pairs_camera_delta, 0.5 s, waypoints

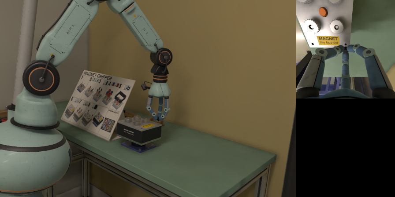R 44 76 1206, -3 98 21, 95 -3 30, 8, tips 0 -12 146, 11 6 146, -10 6 146. Base. Camera 472, 5 -98 -22

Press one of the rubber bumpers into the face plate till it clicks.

position x=-1 y=+10 z=+3 rotation rx=+0.4 ry=+0.0 rz=+0.2 grip=-8 thumb thumb_x=+0 thumb_y=+15 thumb_z=-8 index index_x=-19 index_y=-11 index_z=-13 middle middle_x=+20 middle_y=-11 middle_z=-13 | base forward=+0 left=+0 turn_left=+0.0
